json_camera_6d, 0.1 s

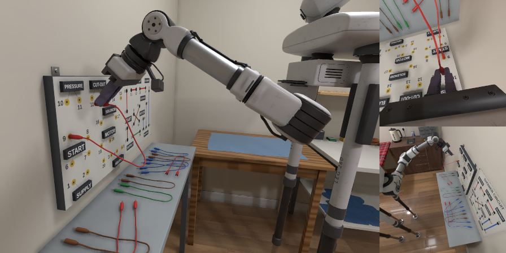R -220 -66 532, -69 67 27, -15 23 -96, 11. Base. Camera 1247, 6 -97 -24
{"arm": {"position": [-0.220, -0.066, 0.532], "rotation": [0.709, 0.703, 0.057, -0.148, 0.228, -0.962], "gripper": 0.011}, "base": [0.000, 0.000, 0.000]}

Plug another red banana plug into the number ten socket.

{"arm": {"position": [-0.250, -0.070, 0.536], "rotation": [0.705, 0.707, 0.058, -0.139, 0.218, -0.966], "gripper": 0.000}, "base": [0.000, 0.000, 0.000]}
